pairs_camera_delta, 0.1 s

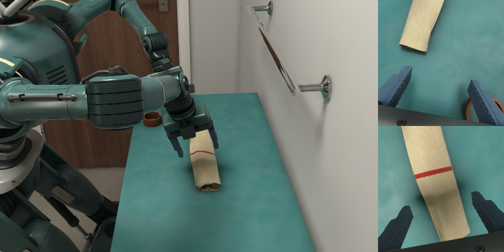R 23 57 1084, 29 71 64, 96 -25 -16, 86. L -45 -56 1288, 28 96 7, -96 27 7, 82. Base. Camera 679, -3 -86 -51

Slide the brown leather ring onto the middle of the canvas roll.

R: position x=+5 y=-23 z=+45 rotation rx=+3.5 ry=-3.5 rz=+3.7 | L: position x=-40 y=-11 z=+36 rotation rx=-12.9 ry=-0.5 rz=+5.5 | base forward=+0 left=+0 turn_left=+0.0
